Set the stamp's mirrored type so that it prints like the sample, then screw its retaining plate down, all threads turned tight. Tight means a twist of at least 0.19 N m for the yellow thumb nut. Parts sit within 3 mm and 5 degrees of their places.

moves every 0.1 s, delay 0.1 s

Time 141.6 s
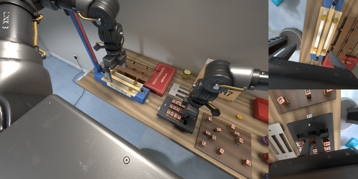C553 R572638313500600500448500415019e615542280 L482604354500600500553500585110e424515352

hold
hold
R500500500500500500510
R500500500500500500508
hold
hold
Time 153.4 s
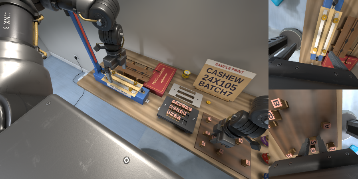C553 R606651285500600500448500415027e645551250 L482605354500600500553500585110e424515353

hold
hold
hold
R500497500
R500494500e500492502
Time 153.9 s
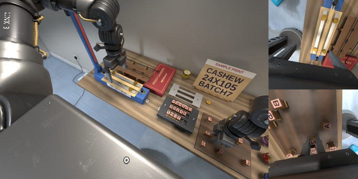C553 R606650285500600500447500415019e645551250 L482605354500600500553500585110e424515352

R500486500
R499477500
R498466502
R495461504
R485465512
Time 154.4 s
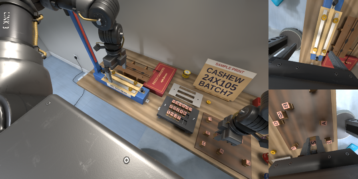C553 R605637286500600500447500415019e645540249 L482604354500600500553500585110e424515352

R474473521
R467485528e474488535
R464495532e469494539
R462500532
R463502530
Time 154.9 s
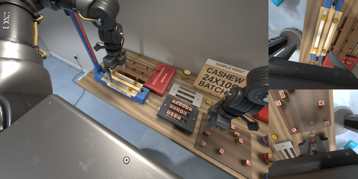C553 R587630301500600499447500415019e632535265 L482604354500600500553500585110e424515352

R469502526
R475501522
R481500515
R488501509
R494501504
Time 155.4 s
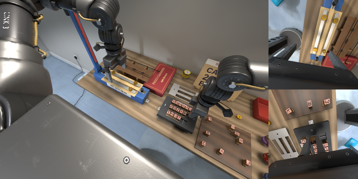C553 R576630310500600500447500415019e621537276 L482604354500600500553500585110e424515352

R499500501
hold
hold
hold
R500506500
R500513500
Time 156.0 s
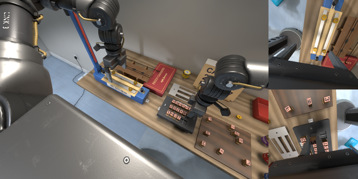C553 R576631310500600500447500415019e620538276 L482604354500600500553500585110e424515352

R500514499
R501511499
R500508500
R500506500
R500505500
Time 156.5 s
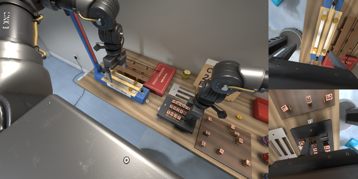C553 R576636310500600500447500415019e620542277 L482604354500600500553500585110e424515352

R500505500
R500504500
R500503500
hold
hold
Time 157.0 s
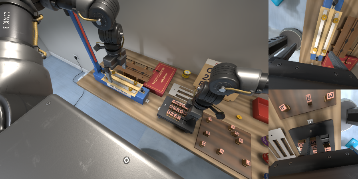C553 R576638310500600500447500415019e620543277 L482604354500600500553500585110e424515352

R500500499500499500510
R500500499500499500508
hold
R500500500
R500499500
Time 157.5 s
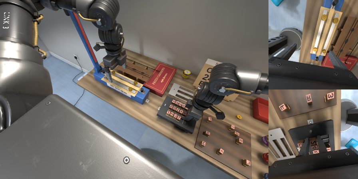C553 R576638310500600500448500415027e620543277 L482604354500600500553500585110e424515352

R500493500e499492500
R502486499500500500495e501486498
R510482496500497500500
R520484490500491500500
R532493484500481500500
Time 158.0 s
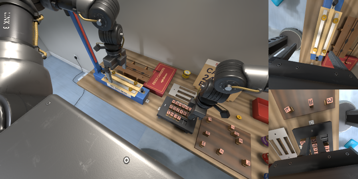C553 R582632307500600500456500410022e623538274 L482605354500600500553500585110e425515352

R542503481500471500500
R546509479500466500500
R546511479500465500500
R545511479500465500500e525499468
R545511479500465500500e523498468
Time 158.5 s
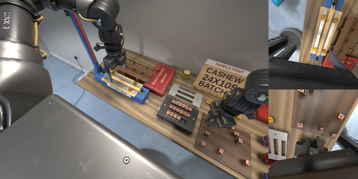C553 R603636298500600500508500400022e638537258 L482604354500600500553500585110e424515352

R545510479500465500500
R545511479500465500500
R546512478500465500500
R545511479500465500500e518509466
R540509482500469499500e515509470
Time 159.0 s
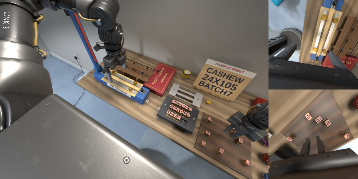C553 R626642287499600500565500424022e648539241 L482604354500600500553500585110e424515352

R533508485500474499500e511510476
R524505489500481500500e508511481
R516504492500487500500
R508502496500493500500
hold
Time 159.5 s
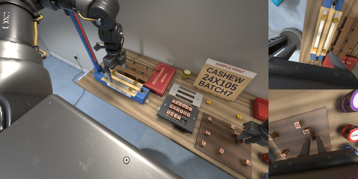C553 R638644282500600500585500448022e652542232 L482604354500600500553500585110e424515352

hold
hold
hold
R499508500
R499516501
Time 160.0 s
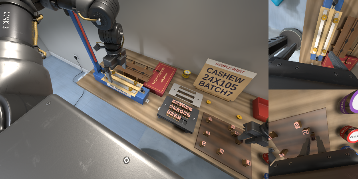C553 R638646282500600500585500448022e652543233 L482604354500600500553500585110e424515352

R499516501
R500510500
hold
hold
hold
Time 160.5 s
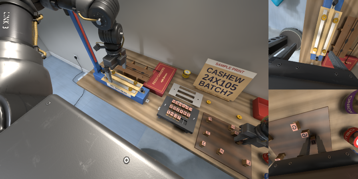C553 R638650282500600500585500448022e652546234 L482604354500600500553500585110e424515352

R500500500501500499478
hold
R500500500500500500500
hold
hold
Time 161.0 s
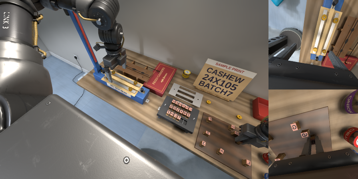C553 R638650282500600500585500448014e652546234 L482604354500600500553500585110e424515352

hold
R500498500
R500496500
R500489500
R500480500
R497469501
R493459502
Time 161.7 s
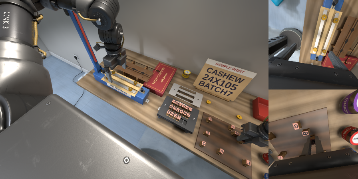C553 R637642282500600500585500448014e652542232 L482604354500600500553500585110e424515352

R481459505e496473503
R465469510e491478517
R453483514e487488529
R448494516e485495534
R446500516e482499538
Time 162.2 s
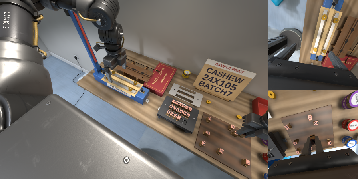C553 R622629287501600500585500448014e648533241 L482604354500600500553500585110e424515352

R447501516e479501540
R447501516e475500541
R446502515
R446501516
R446501516
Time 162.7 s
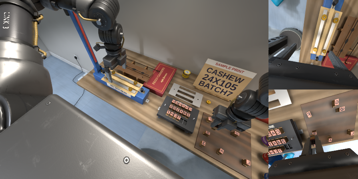C553 R594629295500600500585500448014e634533262 L482604354500600500553500585110e424515352

R450501515
R458501512
R469500509
R479500506
R488500503
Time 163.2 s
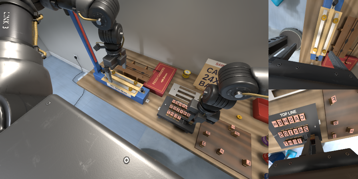C553 R572630301500600500585500448014e620535276 L482604354500600500553500585110e424515352

hold
hold
hold
hold
R500507500
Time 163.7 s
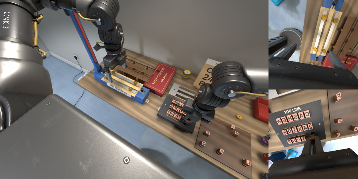C553 R570630302500600500585500448014e619535277 L482604354500600500553500585110e424515352

R500513501
R500514501
R500511500
R500508499
R500506499
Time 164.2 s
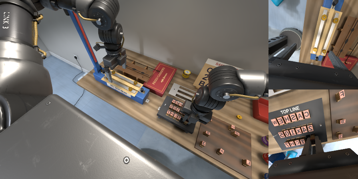C553 R570635302500600500585500448014e619540278 L482604354500600500553500585110e424515352

R500505500
R500505500
R500504500e499500501
R500503500
R500502500
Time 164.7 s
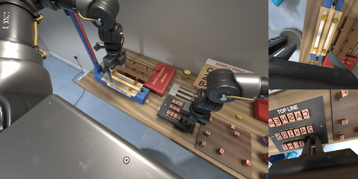C553 R570638302500600500585500448014e618541278 L482604354500600500553500585110e424515352

hold
hold
hold
R500500500
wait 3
R500500500500500500510
R500500500500500500508
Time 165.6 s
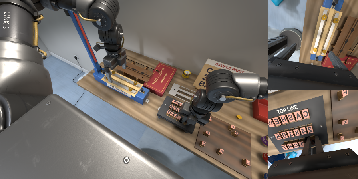C553 R570638302500600500585500448018e618541278 L482604354500600500553500585110e424515352

hold
hold
R500497500
R500490499
R503485497500502500505
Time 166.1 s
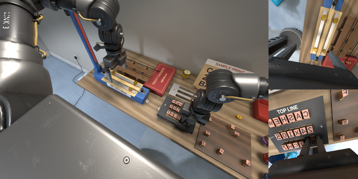C553 R570638302500600500585500448022e619540278 L482604354500600500553500585110e424515352

R510482491500507500500
R518486484500515500500
R524495480500526500500
R527504477500535500500
R528508476500538500500
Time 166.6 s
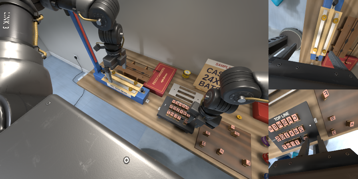C553 R580632294500600500562500421027e629538269 L482604354500600500553500585110e424515352

R527510477500538500500e526507474
R526511477500539500500e522507475
R526511477499539500500
R527512477499538500500
R527513477500538500500
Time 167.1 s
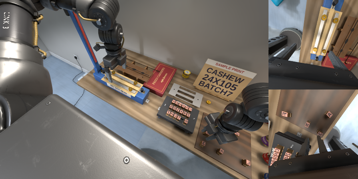C553 R594638282500600500497500400027e641543255 L482604354500600500553500585110e424515352

R527512477500538500500
R525512478500537500500
R522510481500532500500e514507472
R517508485500526500500e509504480
R513505489500519500500
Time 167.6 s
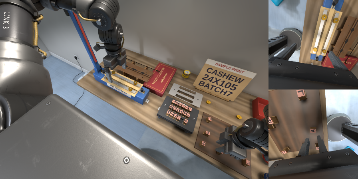C553 R606643272500600500440500420027e650547240 L482604354500600500553500585110e424515352

R508503494500511500500
R504502497500505500500
hold
hold
hold
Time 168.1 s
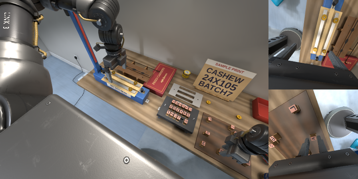C553 R608645270500600500432500426027e651548237 L482604354500600500553500585110e424515352

hold
R500508500
R499516500
R499516500
R500510500500500499500
hold
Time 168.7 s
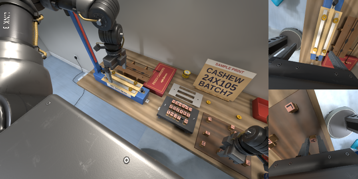C553 R608650270500600500432500426027e650552238 L482604354500600500553500585110e424515352

hold
R500500500
R500500500500500500473
hold
hold
hold
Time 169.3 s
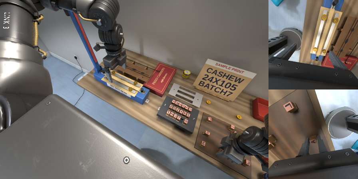C553 R608650270500600500432500426020e650553238 L482604354500600500553500585110e424515352

hold
hold
R500499500
R500496500
R500490500
R500481499
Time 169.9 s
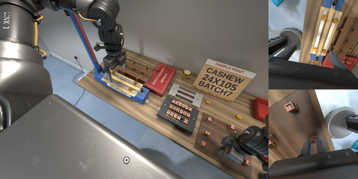C553 R608649270500600500432500426019e650551238 L482604354500600500553500585110e424515352

R499470500
R496460504500498500500
R488461510500497500500e493467512
R475469520499496500500
R466482528499495500500
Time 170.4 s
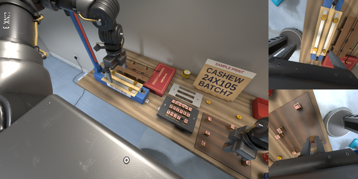C553 R601630276500600500436500423019e648538243 L482604354500600500553500585110e424515353

R461492533500495500500e469487549
R460499534500495501500e465487548
R460501534500495501500e464492545
R460501533500495500500
R460501533501495500500
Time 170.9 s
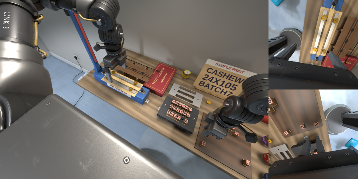C553 R580630293501600499443500418019e630533267 L482604354500600500553500585110e424515352

R462501531501496500500
R468501526500497500500
R476501519500497500500
R484501512
R491500507501499501500
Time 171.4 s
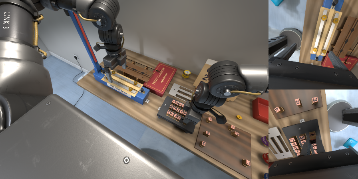C553 R567630303501600499447500415019e616535279 L482604354500600500553500585110e425515352

hold
hold
hold
R500500500
R500501500
R501505500
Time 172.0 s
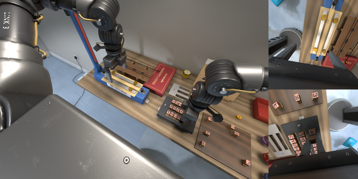C553 R566630304500600500447500415019e615535280 L482604354500600500553500585110e424515352

R501510499
R501511499e497504502
R500510500e498504502
R500508500
R499506500
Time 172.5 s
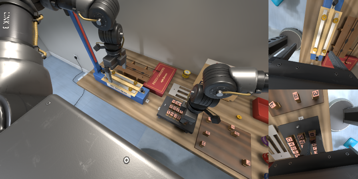C553 R566636304500600500447500415019e615538280 L482605354500600500553500585110e424515352

R500505500
R500504500
R500504500
R500504500
hold
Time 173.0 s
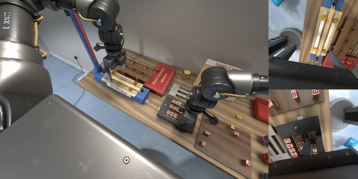C553 R566638304500600500447500415019e615540281 L482605354500600500553500585110e424515352

hold
hold
R501500499500500499510 L508502501500500500460
R501499499500500499508 L518505503500500500460
R501492500 L530508506500500500460
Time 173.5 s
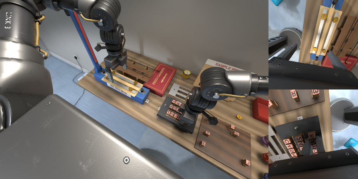C553 R567638304501600500447500415027e615540281 L487606355500600500553500585085e428515354

R502485501 L540510508500500500460
R508478505 L549513509500500500460
R516476511 L554515509500500500464
R528483520 L555516510e556508504
R537493527 L556516510e556509500
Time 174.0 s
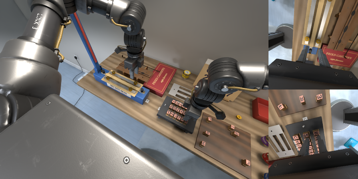C553 R573628309501600500447500415027e618533278 L510612360499600499553501585027e454519358

R542500530 L556515511e555511497
R543500531 L556515511
R543500531 L556515511501500499500
R543500530e499500501 L556516510
R542500530e495500504 L555515511
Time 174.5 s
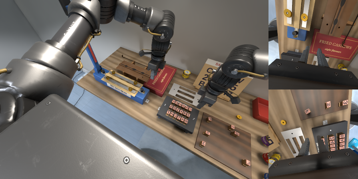C553 R595628325500600499447500415027e620533276 L539620365500600499553501585027e483526354

R542500531 L554516511
R541504530 L554519511
R538510527 L550523510
R527521519 L536528507
R515528511 L520532504
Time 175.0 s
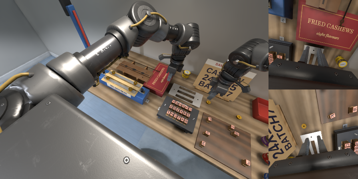C553 R615634339500600500447500415027e613540281 L564633370500600499553501585027e512542340

R505526504 L507529503
R499518502 L501521502
R499509500 L499510501
hold
R500500499
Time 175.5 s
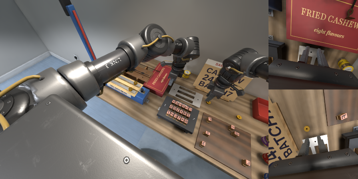C553 R616641340501600500447500415027e612546283 L566641371500600500553500585027e516550337

hold
hold
R499511500 L500511499500499500500
R499522500500499501500 L501522498
R499528500 L501528498
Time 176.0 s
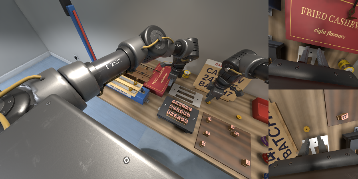C553 R615646340500600500448500415027e611550283 L566647370500600500552500585027e517554336

R500525501 L501526500
R499519500 L501519500
R499512500 L500511499
R498505501 L502505498
R496502502 L504502498
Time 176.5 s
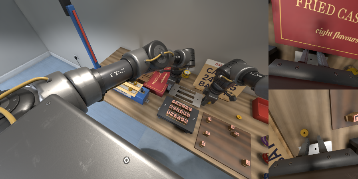C553 R615654340500600500448500415027e608557284 L566654370500600500552500585027e519562332

R495500503 L505501497
R496500503 L504500497
R495500503
R495499503 L504499497
R495495502 L504495497
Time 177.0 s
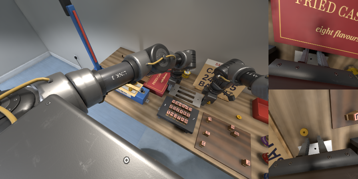C553 R615654341501600499448500415027e607557285 L567654370499600501552500585027e521563331

R495487502 L504488497
R495475502 L504476496
R494466502 L503465495
R492460499501500501500 L501460493
R489461494 L498461489
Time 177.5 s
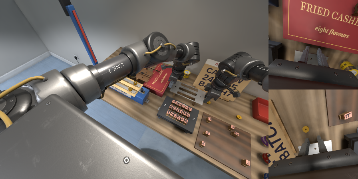C553 R614642340501600499448500415027e611547283 L566642369499600501552500585027e517551335

R483470485 L492470479
R477481475 L486480469
R473491469 L482490463
R472496467e521490482 L481496461
R471500467e517494485 L481500461
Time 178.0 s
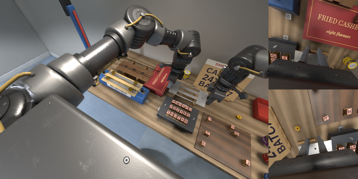C553 R605633327502600499448500415027e623538275 L558633356499600501552499585027e502540347

R471501467e514496487 L481501461
R471502466 L481501461
R471502467 L481502461
R473501469 L482501463
R475501472 L485501466
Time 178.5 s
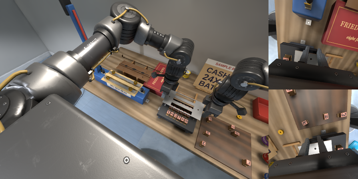C553 R594634309502600499448500415027e629538269 L546634338499600501552500585027e493540352

R480500480 L490500474
R485500488 L495500483
L500499491
L503499495
R495499502
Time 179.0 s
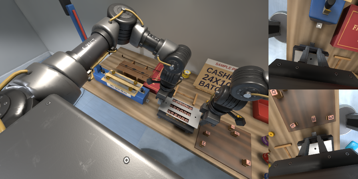C553 R589635302501600499448500415027e630538268 L542635331499600501552500585027e492541353

hold
hold
R495500502 L504499495
R495501501 L504501495
R495503502 L505503495
R496505502 L505505496
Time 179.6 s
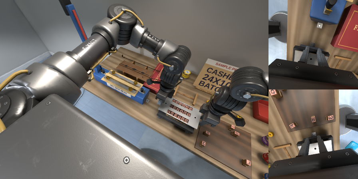C553 R589636302501600499448500415027e630539268 L542636331498600501552500585027e492542353

R495507503 L505507497e501503500
R495507503 L505507497
R495507502 L505506497
R495505502 L505505497
R495504503 L505503497
